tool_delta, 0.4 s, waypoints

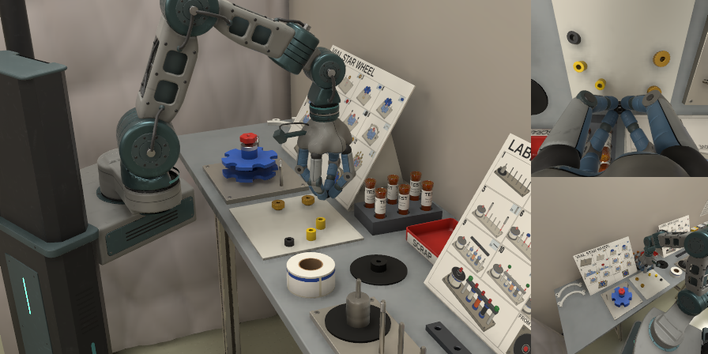R 104 615 1338, 1 100 0, 44 -1 90, 14, tips 0 -16 156, 17 0 156, 0 17 156, -16 0 156. Base. Camera 687, -1 40 92, 100 4 0

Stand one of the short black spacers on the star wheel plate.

R623587463501501447486t500507497i490500495m500490495r510500495 B500500500
